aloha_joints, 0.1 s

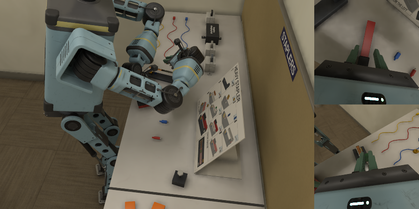R joints 68 12 -66 78 -76 73 -86, 398 96 125, -45 70 -55, 75 63 20, 12. L joints 93 -11 -117 110 -134 92 133, 298 -80 58, 51 2 -86, 4 -100 0, 43. Torso joints 484. Base. Camera 80 -1118 1087, 15 68 -72, 98 -22 0
[1.628, -0.189, -2.045, 1.917, -2.339, 1.600, 2.317, 0.39, 1.189, 0.210, -1.155, 1.362, -1.324, 1.269, -1.503, 0.11, 0.484, 0.000, 0.000, 0.000]

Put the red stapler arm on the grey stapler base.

[1.628, -0.188, -2.044, 1.917, -2.338, 1.601, 2.318, 0.39, 1.193, 0.147, -1.175, 1.247, -1.292, 1.369, -1.671, 0.06, 0.484, 0.000, 0.000, 0.000]
